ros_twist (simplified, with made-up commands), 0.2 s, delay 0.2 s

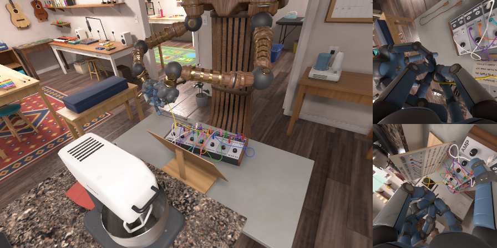R 665 -104 300, 24 78 -57, -96 29 0, 5, tips 0 -12 163, 115 0 177, 0 12 163, -115 0 177. L 668 -90 324, -16 -55 -82, -52 75 -41, 9, tips 0 13 180, 16 0 179, 0 -16 180, -15 0 179. Base. Camera 1362 641 879, -62 -51 -59, -58 81 -9

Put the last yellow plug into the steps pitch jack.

right_twist: {linear: {x: 0.000, y: 0.000, z: 0.000}, angular: {x: 0.00, y: 0.00, z: 0.00}}
right_gripper: {position: 0.000}
right_thumb: {thumb_x: 0.000, thumb_y: 0.020, thumb_z: -0.025}
right_index: {index_x: 0.000, index_y: 0.000, index_z: 0.000}
right_middle: {middle_x: 0.000, middle_y: -0.030, middle_z: -0.043}
right_ring: {ring_x: 0.000, ring_y: 0.000, ring_z: 0.000}
left_twist: {linear: {x: 0.000, y: 0.000, z: 0.000}, angular: {x: 0.00, y: 0.00, z: 0.00}}
left_gripper: {position: 0.000}
left_thumb: {thumb_x: 0.000, thumb_y: -0.088, thumb_z: -0.043}
left_index: {index_x: -0.098, index_y: -0.001, index_z: -0.065}
left_middle: {middle_x: -0.001, middle_y: 0.105, middle_z: -0.065}
left_ring: {ring_x: 0.086, ring_y: -0.001, ring_z: -0.065}
cmd_vel: {linear: {x: 0.000, y: 0.000}, angular: {z: 0.00}}
